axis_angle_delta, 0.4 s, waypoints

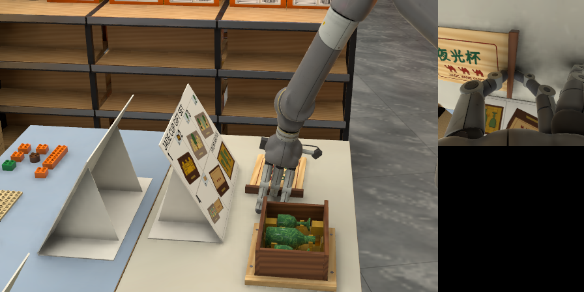R 620 26 27, 22 -8 -97, -38 91 -16, 9, tips 0 -18 176, 30 121 160, 0 15 178, -30 121 160. Camera -161 1518 951, 49 -76 -43, -84 -54 -1

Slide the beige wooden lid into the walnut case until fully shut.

position: -0.4 -0.2 4.2; rotation: -0.22 -0.04 0.97 6.4; gripper: 0.0; thumb: 0.0 1.7 -0.8; index: 0.0 -1.3 1.0; middle: 0.0 -2.6 -1.3; ring: 0.0 -1.2 0.9
